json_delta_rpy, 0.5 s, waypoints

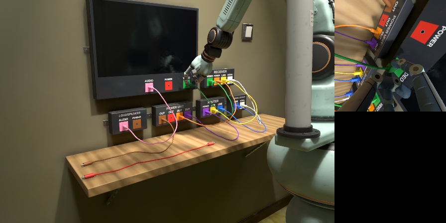R 520 40 1046, 66 1 -75, 75 -2 66, 23, tips 0 28 102, 15 2 147, -15 2 147. Base. Camera -368 763 1171, 81 -54 -22, -56 -83 -1

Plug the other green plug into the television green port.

{"arm": {"position": {"x": 10.1, "y": 0.1, "z": 0.1}, "rotation": {"roll": 0.0, "pitch": -0.2, "yaw": 0.4}, "grip": 0.06, "thumb": {"thumb_x": 0.0, "thumb_y": 0.2, "thumb_z": 0.2}, "index": {"index_x": -17.4, "index_y": -3.2, "index_z": -8.0}, "middle": {"middle_x": 18.6, "middle_y": -3.2, "middle_z": -8.5}}, "base": {"forward": 0.2, "left": -0.1, "turn_left": 0.0}}
